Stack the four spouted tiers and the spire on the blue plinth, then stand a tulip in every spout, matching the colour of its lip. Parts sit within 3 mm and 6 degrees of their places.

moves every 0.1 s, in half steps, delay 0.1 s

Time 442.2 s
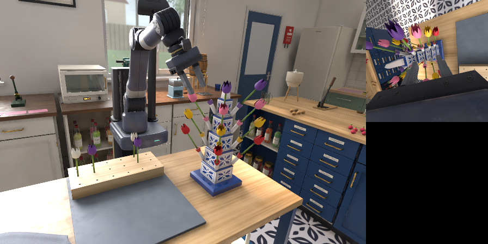C520 R512539432546589497427536442045e451497511

R410576543497506520500
R408578541497506520500
R408578541497504520500
R413578540496504518500
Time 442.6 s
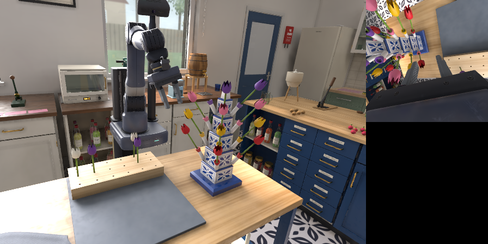C520 R492556441534594493420524444045e443491525

R413580540494506519500
R410580540494506519500
R413576538496506518500
R419574536498506517500
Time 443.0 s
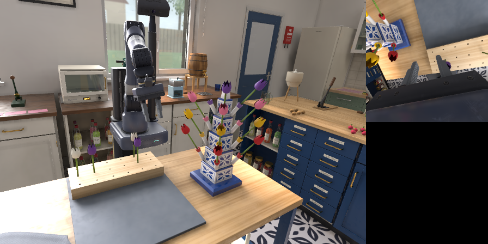C520 R473573449520597488416511447045e439489534

R430570530496504515500
R453558520498502511500
R477540510499502506500
R492522503
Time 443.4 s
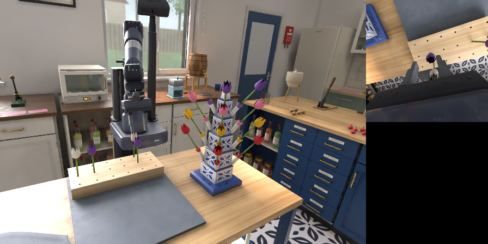C520 R459588456510598485414501449045e437489536

hold
hold
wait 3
R502500499
hold
